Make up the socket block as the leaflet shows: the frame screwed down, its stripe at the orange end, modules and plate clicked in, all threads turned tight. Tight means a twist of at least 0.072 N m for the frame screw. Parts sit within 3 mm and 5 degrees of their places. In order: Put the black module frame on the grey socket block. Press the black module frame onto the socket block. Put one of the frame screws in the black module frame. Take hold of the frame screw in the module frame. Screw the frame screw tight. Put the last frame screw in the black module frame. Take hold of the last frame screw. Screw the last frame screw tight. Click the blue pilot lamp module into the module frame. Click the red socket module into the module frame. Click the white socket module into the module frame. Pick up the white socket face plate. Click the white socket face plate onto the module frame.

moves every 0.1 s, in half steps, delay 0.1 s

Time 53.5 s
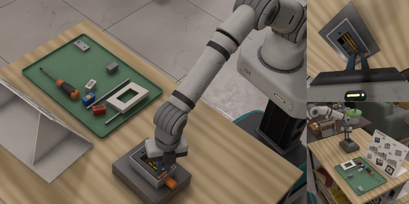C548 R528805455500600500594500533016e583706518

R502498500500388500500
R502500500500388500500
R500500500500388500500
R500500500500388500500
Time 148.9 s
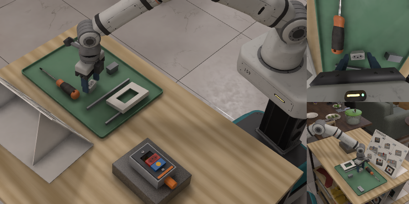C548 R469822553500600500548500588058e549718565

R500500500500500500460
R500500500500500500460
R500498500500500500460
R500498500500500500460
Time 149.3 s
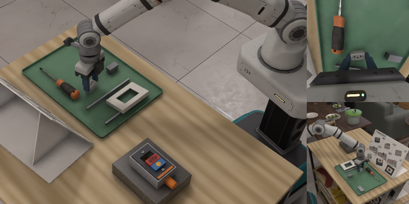C548 R469822553500600500547500588042e549718565

R500500500500500500490
R500500500500500500490
R500500500500500500490
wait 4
R500484500
R502466499500502500500
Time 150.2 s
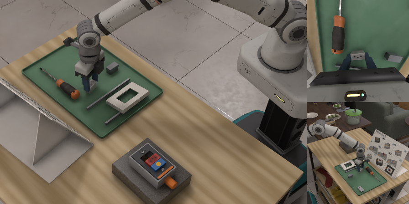C548 R469822553500600500547500588042e549718565

R506442491500510500500
R513428481500520500500
R519430465500538500500
R528444453500556500500
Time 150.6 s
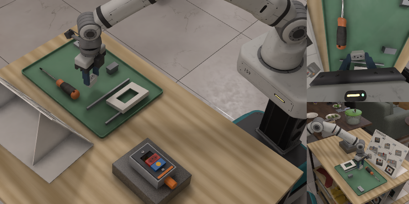C548 R470811551500600499554501584042e553712564

R529462447500564500500
R529472449500566500500
R529480449500568498500
R529484449500568498500
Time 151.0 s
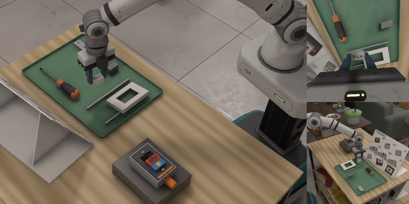C548 R476802540499600500585501553042e559705560

R529488447500566500500
R531490448500566500500
R531490448498568500500
R529490449498568500500
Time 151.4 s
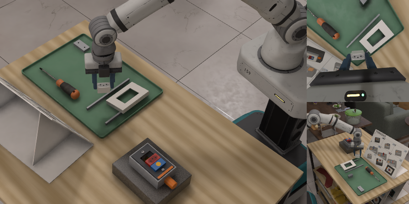C548 R482799529500600500600500506042e563702554

R529488447500568500500
R531490448500566500500
R531490448500566500500
R529490449500568500500
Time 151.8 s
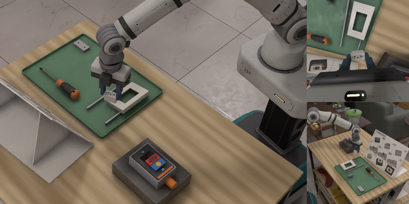C548 R488797518500600500590500457042e567699549

R529490447500568500500
R529490447498566500500
R529490447498566500500
R529490449500568500500
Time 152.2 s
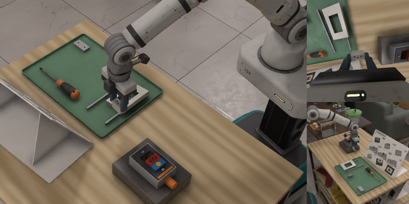C548 R495795506500600500559500419042e570698545

R529490447500568500500
R529488447500568500500
R529488447498566500500
R531490448498566500500
